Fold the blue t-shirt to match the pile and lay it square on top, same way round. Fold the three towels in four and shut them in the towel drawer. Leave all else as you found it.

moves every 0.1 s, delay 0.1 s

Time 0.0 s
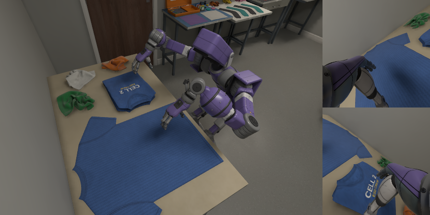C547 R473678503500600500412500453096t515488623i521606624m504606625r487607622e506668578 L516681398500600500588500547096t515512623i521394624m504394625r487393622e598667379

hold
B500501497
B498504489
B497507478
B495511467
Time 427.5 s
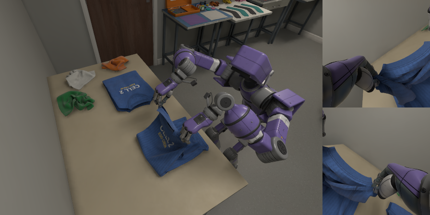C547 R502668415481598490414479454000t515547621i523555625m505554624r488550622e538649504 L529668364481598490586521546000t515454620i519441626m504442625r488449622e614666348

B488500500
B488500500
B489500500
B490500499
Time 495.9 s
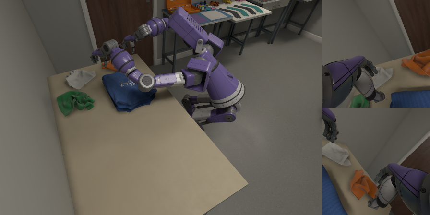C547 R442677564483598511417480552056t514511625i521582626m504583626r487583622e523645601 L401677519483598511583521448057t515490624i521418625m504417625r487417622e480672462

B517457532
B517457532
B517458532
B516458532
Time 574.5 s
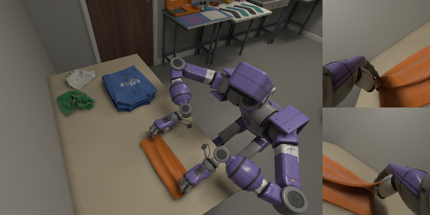C547 R493712394451584477424446464000t517545622i521558625m504556624r487553622e525662486 L528713328466591478576541550002t516458623i521441626m504440626r487447622e623688305

R501501500 L500501500501500498500
R501503501 L500502500503500496500
R502505502501500500500 L500504500505500494500
R502506502501500499500e500498500 L501505500505500492500e497499500
R503507502e500496499 L501505500506501491500e495496501
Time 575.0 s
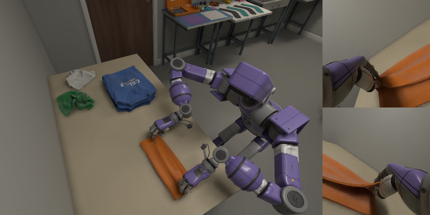C547 R494713395451584477424446464000t517545622i521558625m504556624r487553622e525663486 L528714328470594481578535552002t516458623i521441626m504440626r487448622e622687305

R503507502501499498500e501496500 L500505501506501491500e494495501
R503507503e501497499 L500506501506501491500
R502506503501499498500e501498501 L501507501506500491500
R502505502e501497499 L501505500505500492500
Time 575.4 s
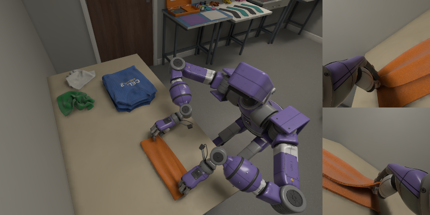C547 R495716396453586478423448463000t517545622i521558625m504556624r487553622e525662486 L528716329482598489582521553002t516458623i521441626m504441626r487448622e620686305

R501505501501500499500e500497498 L501505500503500494500
L500504499502500496500
hold
L500503499
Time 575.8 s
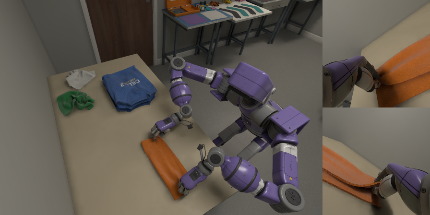C547 R496718396455586478422450462000t517545622i521558625m504556624r487553622e525661486 L529717329491599494584511554002t516458623i521441625m504441626r487448622e618685306

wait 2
R499500499 L501504500t502485494i499513496
R498499499e499505502 L501505500500500499500i499512496m501507497
R496499498t500508496i499491497m500498499r500501500 L502505500t501490496i500509497m501506498r500498500
R495499499t498497500i499497499m500502500r500505500 L502503500501500499500t500500499i500503499m500502499r500495500
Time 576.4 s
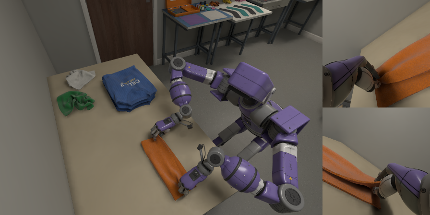C547 R495718396455587478422450462000t517545622i521558625m504556624r487553622e525661486 L529718329492600495584510554002t516459623i521442626m504441626r487448622e618685306

R497499498t498489502i500502500m500504501r500507500 L503504500501500498500t499509501i500497499m500498499r501492499
R498498499t498489502m500505501r500506500 L503503501501501498500t499507501i500498500m500500499
R498498499t499487502i500506501m500506501r500506500 L503502502501501498500t499511501i500493500m500494500r500492500
Rt500494501i500503501m500503500r500503500 L503502501501500498500t500505500i500495500m500496500r500496500
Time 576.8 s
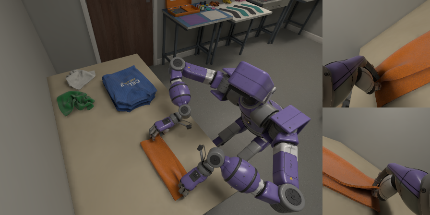C547 R494717395455587478422450462008t515536624i521560625m504560625r487560622e525662486 L530719330494600496584507553010t515465624i521440625m504439625r488440621e619685306

R499499500499499500500t500495500i500505500m500505500r500505500 L502502501501500498500t500507500i500490500m500491500r500493500
Rt500499500i500502500m500502500r500502500 L502502501501500498500t500502500i500494500m500495500r500497500
R500500500500500499500t500497500i500504500m500504500r500504500 L503502502t500506500i500489500m500490500r500493500
R501500500501500498500i500502500m500502500 L503502502501500499500t500503500i500493500m500493501r500496500
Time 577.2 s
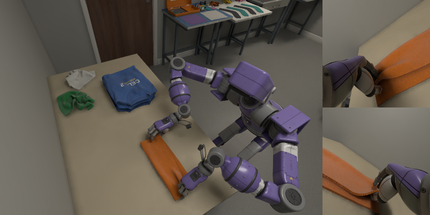C547 R493717395455586477423449462021t515529624i521565625m504565625r487565622e525662487 L531719330496600497585505553025t515473624i521432625m504432624r488433621e619684306

R502499501501500498500i500502500m500502500 L503501502t500507500i500490500m500490501r500493500
R504500503501500498500t500498500m500501500r500502500 L503501502500500499500m500492501r500496500
R507500505502500497500i500501500m500501500r500501500 L503501502500500499500t500510500i500491500m500490500r500494500
R509500506502500497500i500501500m500501500r500501500 L503501502t500506500m500493500
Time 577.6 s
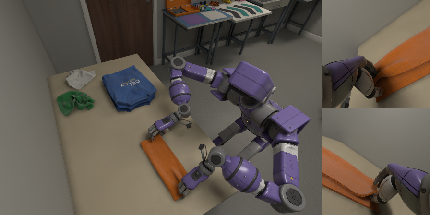C547 R495717396457588478421452461025t515527624i521567626m504567625r487568622e526661487 L533719331497600498585503553040t515478624i521423625m504423625r488426621e619685306

R511500506501500497500t500499500 L503501502t500509500i500492500m500491500r500494500
R511501507501500497500t500499500i500501500m500501500r500501500 L502501502i500493500m500493501r500495500
R512501507502500497500 L502501501501500499500t501507500i500493500m500492501r500494500
R512500507502500497500t500498500i500501500m500501500r500501500e502502506 L502500501i500494500m500494500r500495500
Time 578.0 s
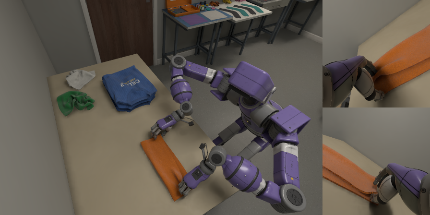C547 R498717398460590480420456460027t515526624i521568626m504568625r487569622e527660489 L534719332498600498585503553056t515486624i521416625m504416624r488421621e619685306

R513498507503500495500e502505509 L502498501t500502500m500495500
R512497508503500493500t500498500i500502500m500502500r500502500e503505510 L502494501r500498500
R510494507504500493500r500501500 L501488501i499500500m500499501
R509492506504500493500t501498500i500502500m500502500r500502500 L501484501499501501500i500503500m500501500
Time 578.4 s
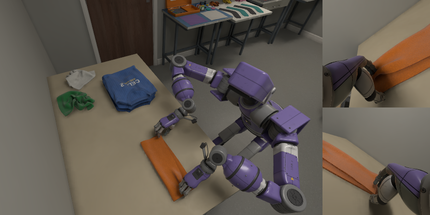C547 R504716401466592483417462459030t514524624i521569626m504569625r487570622e528662493 L535719332499600499585502553067t515491624i521409625m504409625r488415621e620684306

R507489505503499494500 L501483501499502501500i500506500m500504500
R504486504502499495500t500498500i500502500m500502500r500502500e504497508 L501482501499502502500t500499500i500506501m500505500r500501500
R502484503502499495500t500498500e503501507 L501482501499502502500m500505500
R501482502503499495500t500498500i500502500m500502500r500502500e502500505 L501482501499502502500t500497500i500502500m500501500r500504500
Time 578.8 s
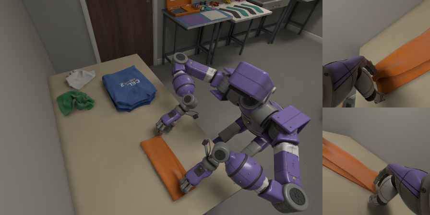C547 R507713404474596487415471457034t515522624i521571626m504571625r487572622e529659495 L535713333497600498586503552064t515491624i521413625m504411625r488414621e620681305

R500481502502499496500e503497504 L500483501499502501500t500490500i500505500m500501500r500501500
R500481502502499497500t500498500i500502500m500502500r500502500e502498504 L500484502499502501500t500498500i501500500e499491500
R500483502502499497500e501499502 L500485502499502502500t500502500i501500500m500503500
R499483502502499497500e501498501 L500485501i500499500
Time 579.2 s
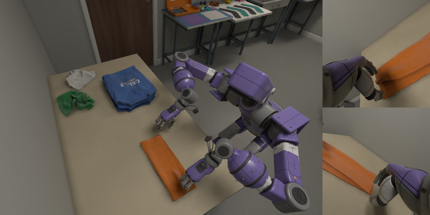C547 R508705405481598490414479455039t515520624i521574626m504574625r487574622e530659497 L535705333495600496587506549054t515485624i521418625m504414625r488417621e619679305

R499486501t500499500 L500489501500501501500
R499489500 L500492501500501501500
R500494500500500499500 L500496500
hold
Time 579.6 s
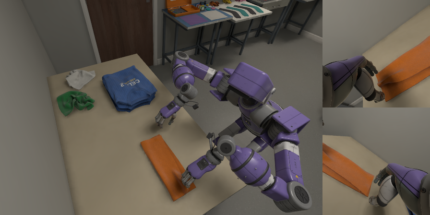C547 R508699406484598491413482453041t515519624i521575626m504575625r487575622e531658497 L535700334492600496588509547057t515489624i521417625m504416625r488416621e619677305

L500500500
hold
Lt500499500r500501500
R500500501 L498500501500502499500i500501500m500501500
L495500501500505499500t500498500i500502500m500503500r500502500
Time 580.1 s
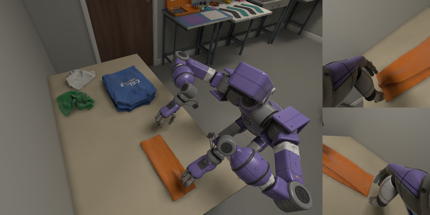C547 R508698406485598491413483453041t515519624i521575626m504575625r487575622e531658498 L535699334492600496588509547057t515489624i521417625m504416625r488416621e620677305

R499499502 L492501501500508499500t500494500i500503500m500501500r500502500
R499499503e500505503 L490502501500510499500t500498500i500502500m500502500r500502500
R499498505 L487503502500512499500t500497500i500502500r500503500
R499498507 L486505503500514499500t500492500i500505500m500504500r500504500
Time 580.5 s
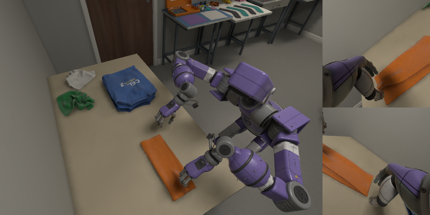C547 R508698406485598491413483453041t515519624i521575626m504575625r487575622e531658498 L533700334493600496591508540051t515486624i521420625m504418625r488418621e619677305

R498498508 L485507503500516499500t500498500i500503500m500504500
R498497508 L487508503501516499500t500496500i500503500m500502500r500504500
R498497510 L487509503501516499500t500500501i500502500m500502500r500502500
R498496511 L488511503501515499500t500499500m500501500r500504500
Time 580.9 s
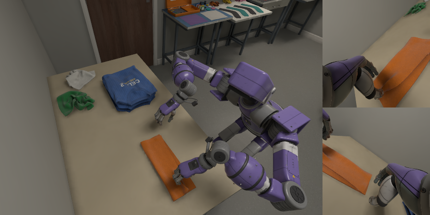C547 R507697410485598491413483453041t515519624i521575626m504575625r487575622e532660501 L527702336495600498598505518043t515481624i521423625m504422625r488423621e617679306

R498497511 L488512503500513499500t500492498i500506499m500503499
R498496512 L489515502500510499500t500497500i500504500m500504500r500503500
R498496513 L490519502500506499500i500502500m500504500r500502500
R498496513 L493520502t500499500i500501500m500500501
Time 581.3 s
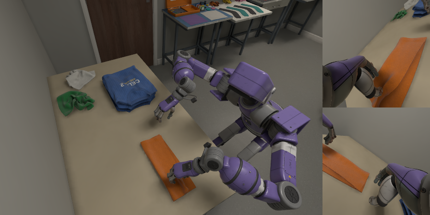C547 R506696414485598491413483454041t515519624i521575626m504575625r487575622e535661506 L522707337497600500600503499034t515476624i521429625m504425625r488427621e614681308

R498497510 L496519501t501490498i500506499m500502500
R499498506 L499516501t500501500i500499500e503505499
R499498503 L500513500i500498501
R500499502 L500509500i500497501
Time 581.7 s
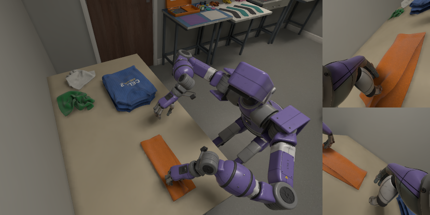C547 R506694418485598491413483453041t515519624i521575626m504575625r487575622e537662510 L520715337497600500600503497027t516472623i521432625m504428625r488428621e613685308

L500505500
Lt500502500
hold
hold
Lt499501500
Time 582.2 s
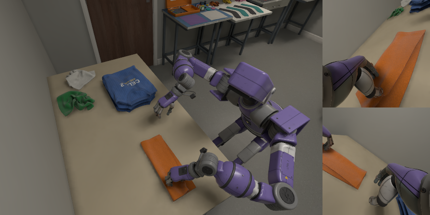C547 R506694419485598491413483453041t515519624i521575626m504575625r487575622e537662510 L520717337497600500600503497034t515478624i521429626m504429625r488428621e613685308

L500501499
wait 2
L500501500
hold
Lt499503500i500498499m500498500r500498500
L501501500
L502502500t499504501i500497500m500497500r500497500
L503501500t500505500i500496500m500497500r500497500
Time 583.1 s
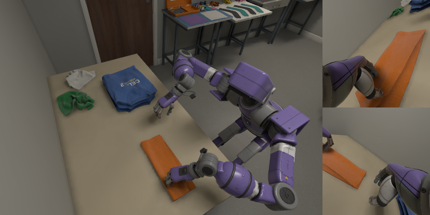C547 R506694419485598491413483453041t515519624i521575626m504575625r487575622e537662510 L520718337497600500600503497038t515481624i521427625m504427625r488426622e614686308

L503501500t500505500m500497500r500497500
L503500500t501506500i500496500m500496500r500496500
L503501500
L503501500t500507500i500496500m500496500r500496500
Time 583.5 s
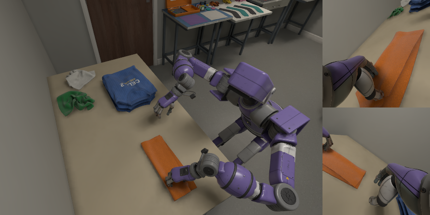C547 R506694419485598491413483453041t515519624i521575626m504575625r487575622e537662510 L521718337497600499600503497047t515485624i521423625m504423625r488423622e615686308

L503502500t500505500
L503502500t500508500i500495500m500495500r500495500
L503502500t500506500i500497500m500497500r500497500
L503501500t500508499i500495500m500495500r500495500
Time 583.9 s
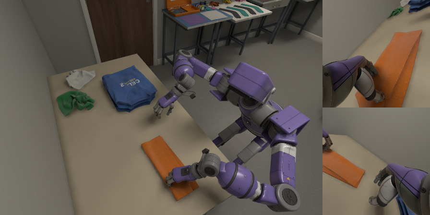C547 R506694419485598491413483453041t515519624i521575626m504575625r487575622e537662510 L523718337497600500600503497058t515491625i521418625m504418625r488417622e616686307

L503501499i500497500
L503501499t501508499i500496500m500495500r500495500
L503501500t501507500i500497500
L503501501t500508500i500495500m500495500r500495500
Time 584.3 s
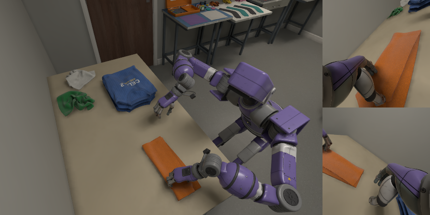C547 R506694419485598491413483453041t515519624i521575626m504575625r487575622e537662510 L524718337497600499600503497068t515497624i521413625m504413625r488412622e617686307

L503502500m500497500r500497500
L503502500t500507499i500496500m500495500r500496500
L503501499i500497500m500495500r500497500
L504501499t500508499i500496500m500492500r500495500
